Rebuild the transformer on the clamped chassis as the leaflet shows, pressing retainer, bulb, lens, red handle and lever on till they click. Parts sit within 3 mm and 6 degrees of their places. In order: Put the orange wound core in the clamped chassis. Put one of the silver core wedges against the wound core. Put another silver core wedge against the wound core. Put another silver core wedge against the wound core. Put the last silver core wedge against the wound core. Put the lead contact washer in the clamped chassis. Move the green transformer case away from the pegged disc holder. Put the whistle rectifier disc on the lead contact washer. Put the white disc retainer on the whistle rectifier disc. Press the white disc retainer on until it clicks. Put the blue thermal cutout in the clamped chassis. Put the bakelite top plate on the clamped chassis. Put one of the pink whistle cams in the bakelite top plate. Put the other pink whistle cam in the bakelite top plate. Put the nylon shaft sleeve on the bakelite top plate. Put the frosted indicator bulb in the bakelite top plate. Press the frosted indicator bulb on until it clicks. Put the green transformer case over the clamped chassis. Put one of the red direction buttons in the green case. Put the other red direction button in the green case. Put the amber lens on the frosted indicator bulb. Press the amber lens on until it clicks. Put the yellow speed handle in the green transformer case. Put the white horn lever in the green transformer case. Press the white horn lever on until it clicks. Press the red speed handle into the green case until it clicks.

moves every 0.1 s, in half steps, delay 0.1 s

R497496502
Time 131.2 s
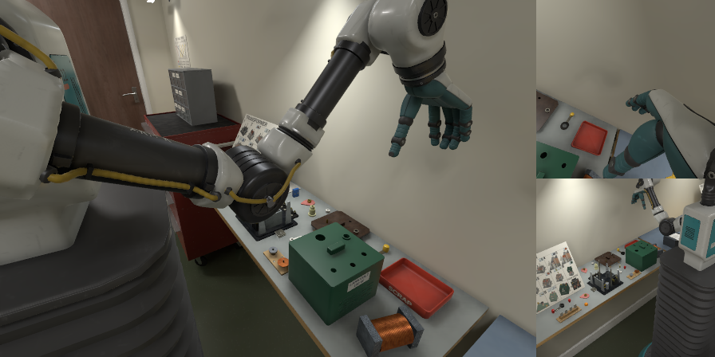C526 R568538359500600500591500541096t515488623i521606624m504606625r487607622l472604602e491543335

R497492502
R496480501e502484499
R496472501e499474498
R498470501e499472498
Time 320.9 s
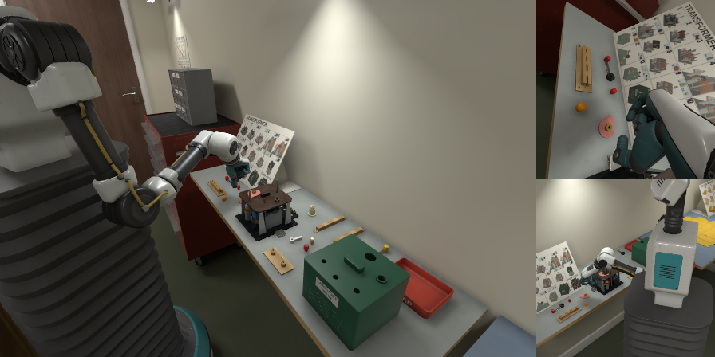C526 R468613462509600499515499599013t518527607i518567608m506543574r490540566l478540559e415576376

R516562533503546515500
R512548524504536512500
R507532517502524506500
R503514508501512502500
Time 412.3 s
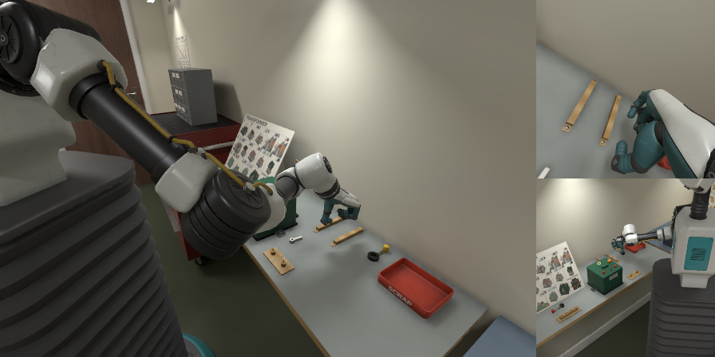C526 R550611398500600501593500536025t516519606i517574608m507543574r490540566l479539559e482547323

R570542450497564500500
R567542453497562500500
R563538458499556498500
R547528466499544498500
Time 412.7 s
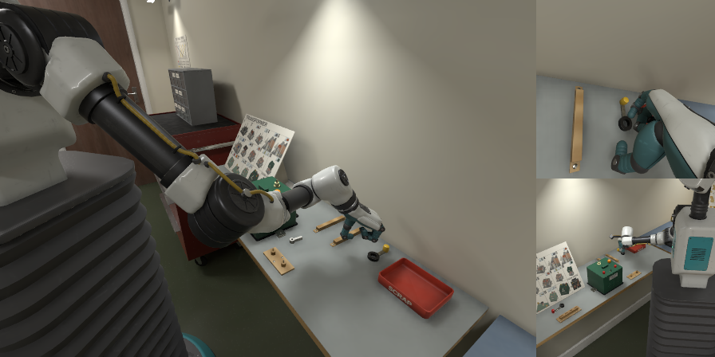C526 R564620388499600501600501494025t516519606i517574608m507543574r490540566l479539559e480554336

R528518478500530500500
R512506489500516500500
hold
hold
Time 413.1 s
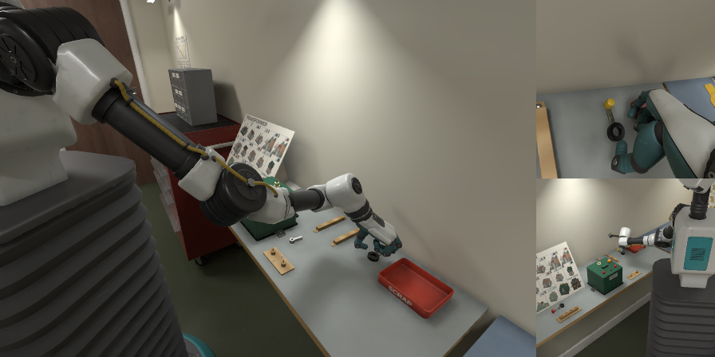C526 R572625383499600501595501470025t516519606i517574608m507543574r490540566l479539559e481554349

hold
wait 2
R496494501
hold
hold
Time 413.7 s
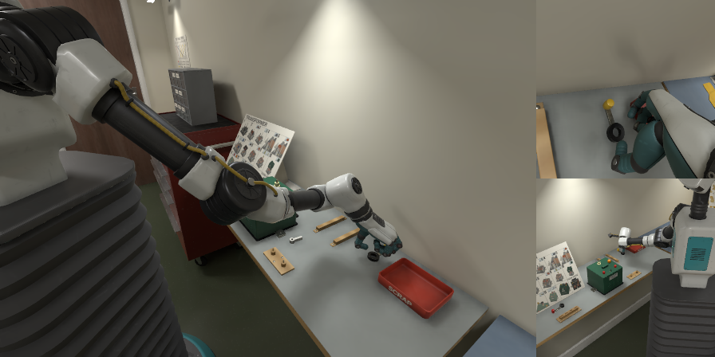C526 R572625383500600501595500470025t516519606i517574608m507543574r490540566l479539559e481554348

hold
R497504500
R497512500497498500500
R497524500
R498528501t500504500i500495500
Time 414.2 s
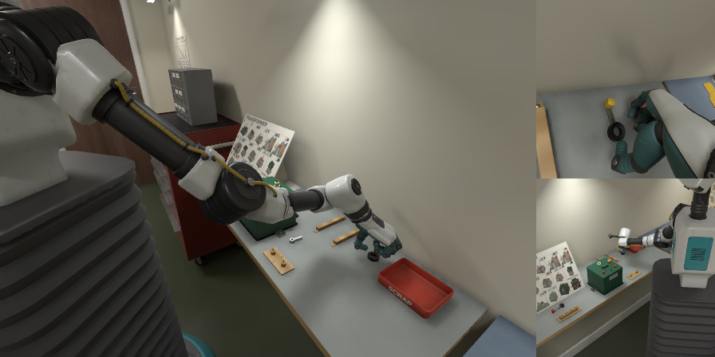C526 R572627383500600500596500471025t516519606i517574608m507543574r490540566l479539559e480555351

R497528502
R496516501i500495500
R496506501t501502500i501495500
Rt501502500i501495500
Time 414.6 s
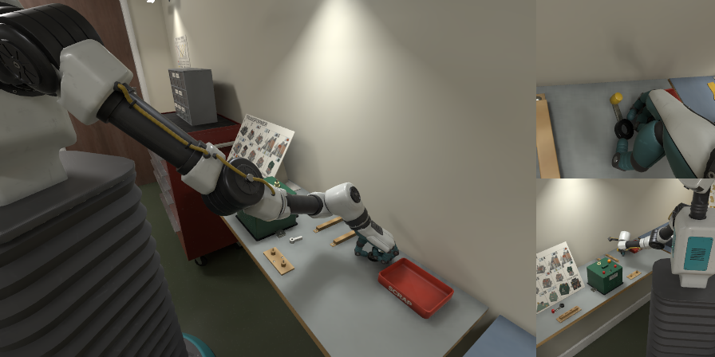C526 R572632383500600499596500471018t516523606i517569608m507543574r490540566l479539559e480555356

Ri500498500
Rt500506498i501495498m500500499r500500499l500500499
Rt501513495i502488494m500500497r500500497l500500497
Rt501515495i503486493
Rt501512496i502487494m500500497r500500497l501500497
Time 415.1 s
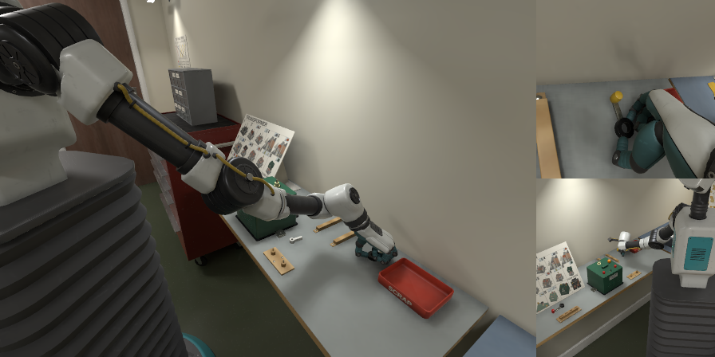C526 R572632383500600499596500471015t517525606i517566607m507543572r490540564l479539557e480555357

R496494498t501514495i503485493m500500497r500500497
R496488498t501516494i503484492m500500497l501501498
R499482498t501517493i503483491m500500497r500500497l500500498
R500476500t502519491i503480490m500500497l500500498
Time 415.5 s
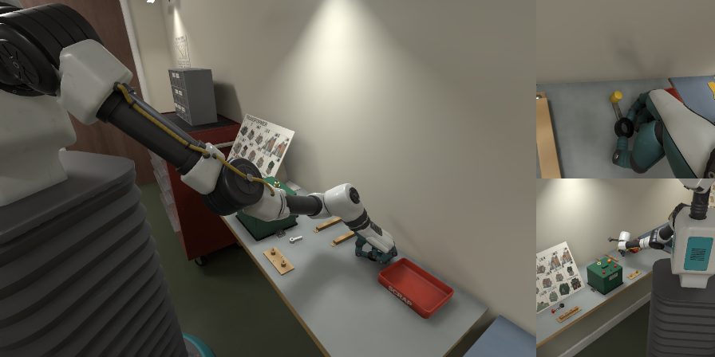C526 R572632383500600499596500471015t517525607i518567607m507544568r491540560l479540555e480555355

R497478500m500500497r499501497l500500498
R494482499m500500497l500501498
hold
R497494500m500501498r500501499l500501499
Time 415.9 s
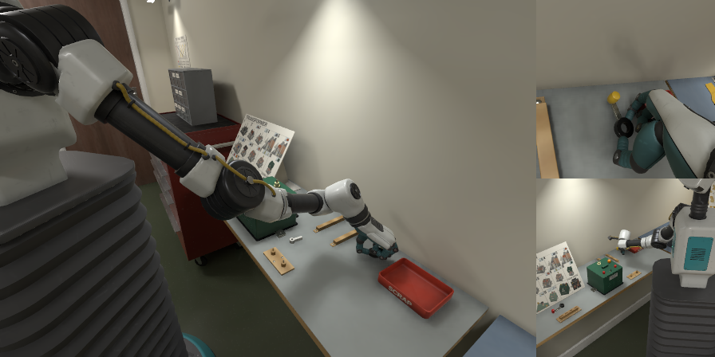C526 R572629383500600499596500471015t516526607i519567608m507544565r490541558l479540552e480555352

hold
hold
R487488509500492500500r500502499l500501499
R476480522502482499500
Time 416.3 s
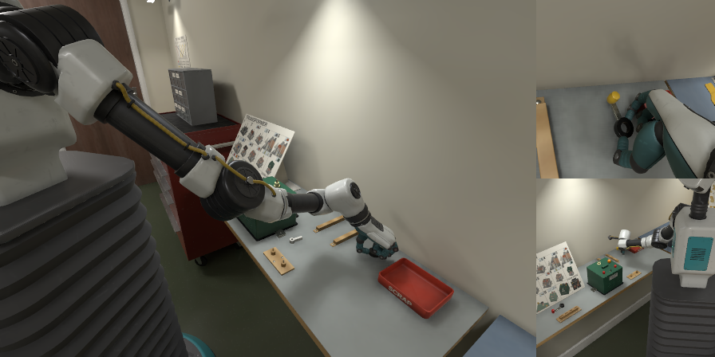C526 R572629383500600499596500471015t516526607i520567609m507545563r490541557l478541551e480555352

R457464540502468499500
R441454554500454500500
R430448567500446500500
R426444572501442502500
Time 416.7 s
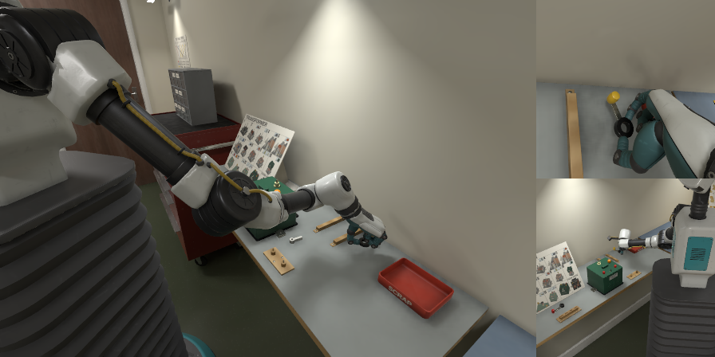C526 R563622392501600499600499496015t516526607i520567609m507545563r490543556l478542551e478556338

R427444574501442502500t504519491i502480488
R427444574501440502500
R426444575501440502500
R427444574501442502500
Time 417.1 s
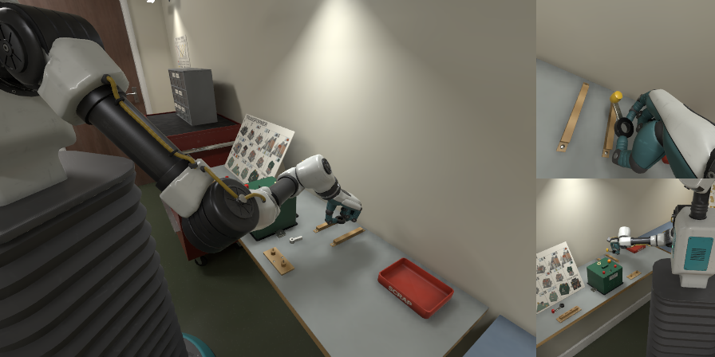C526 R550613405500600500595500531015t518526607i517566608m507545563r490543556l478542551e478555332

R427442574501442502500
R427444574501442502500
R428444575503442500500
R427444577503442500500
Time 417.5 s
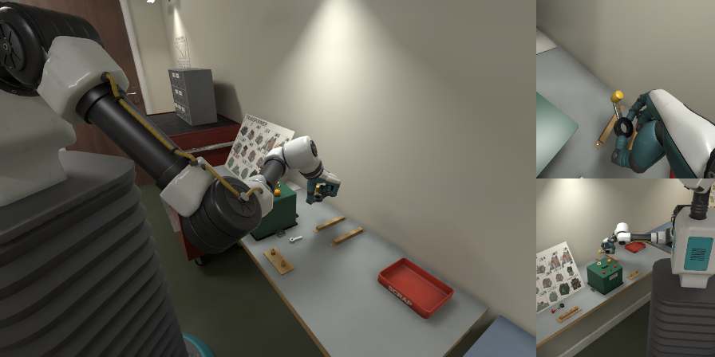C526 R534601421500600500572500570015t519526607i517566608m507545563r490543556l478542551e479554333

R425446570501444502500
R421454566501448502500
R418472551501460502500
R417492535501476502500
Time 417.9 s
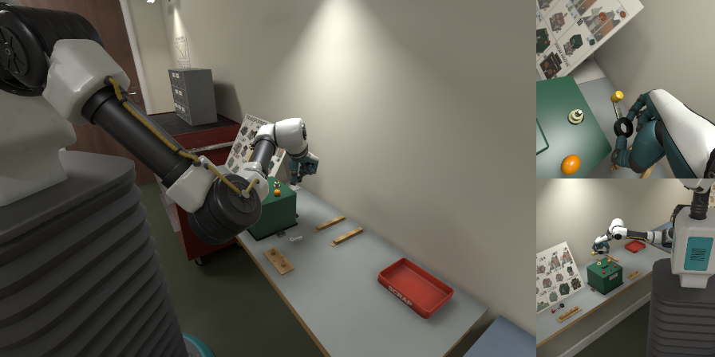C526 R521592434499600501544500590015t519526607i517566608m507545563r490543556l478542551e479556339

R431504517500488500500t500519492
R451506508
R475504503
hold
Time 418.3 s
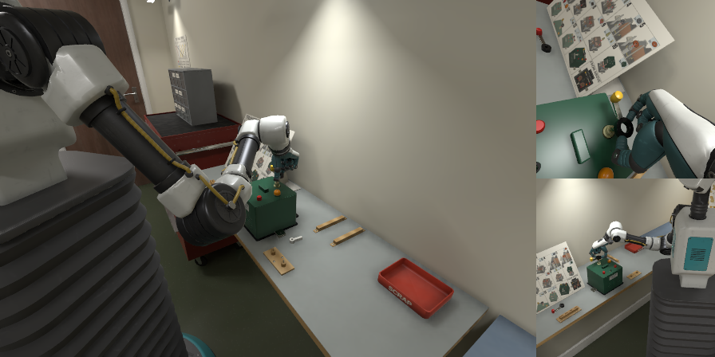C526 R506592439499600501534499594015t518526607i517566608m507545563r490543556l478542551e470563343

R497498500
hold
hold
R498498501500498500500
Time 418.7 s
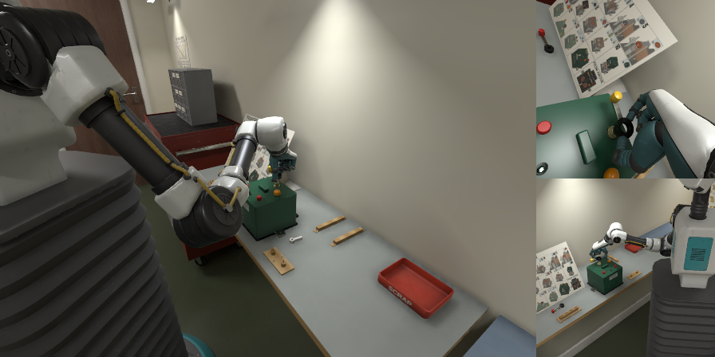C526 R506593439499600501534499594015t517526607i517566608m507545563r490543556l478542551e470563343

R498500501500494503500
R498502501500488503500
R498506501500486503500
R498508501498488501500
